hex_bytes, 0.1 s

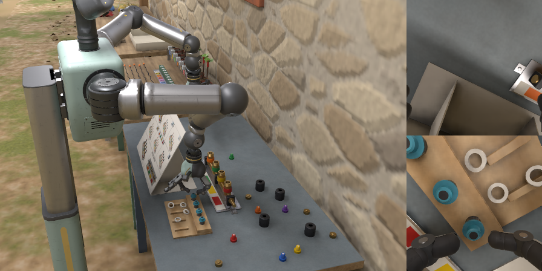R -41 951 1392, -3 100 0, -97 -3 25, 25, tips 0 -22 129, 23 101 131, 0 20 131, -23 101 131. L -43 805 1845, 1 100 0, 64 -1 -77, 126, tips 0 76 145, 23 -74 147, 0 -74 147, -23 -74 147. Base. Camera 1006, 0 45 89, 100 0 0

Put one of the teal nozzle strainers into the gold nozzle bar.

7F37FD82E800800800CD1800800800800800800800800800800800800800800800800800800000800800800800800800800800800800800800800800800
